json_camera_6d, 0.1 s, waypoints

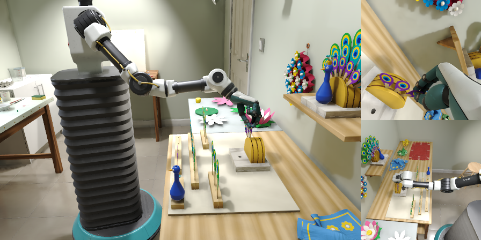R 275 19 1013, 14 99 -9, 99 -15 -5, 0, tips 15 41 124, 24 51 125, 6 52 125, -10 42 56, -22 42 51. Base. Camera 1332, -4 -94 -35
{"arm": {"position": [0.275, 0.019, 1.013], "rotation": [0.061, 0.078, 0.995, 0.988, -0.147, -0.049], "gripper": 0.000, "thumb": [0.015, 0.041, 0.124], "index": [0.024, 0.051, 0.125], "middle": [0.006, 0.052, 0.125], "ring": [-0.010, 0.042, 0.056], "little": [-0.022, 0.042, 0.051]}, "base": [0.000, 0.000, 0.000]}

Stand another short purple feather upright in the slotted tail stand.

{"arm": {"position": [0.276, 0.027, 1.017], "rotation": [0.061, 0.077, 0.995, 0.988, -0.147, -0.049], "gripper": 0.000, "thumb": [0.017, 0.058, 0.117], "index": [0.021, 0.043, 0.122], "middle": [0.005, 0.045, 0.121], "ring": [-0.010, 0.041, 0.057], "little": [-0.021, 0.041, 0.052]}, "base": [0.000, 0.000, 0.000]}
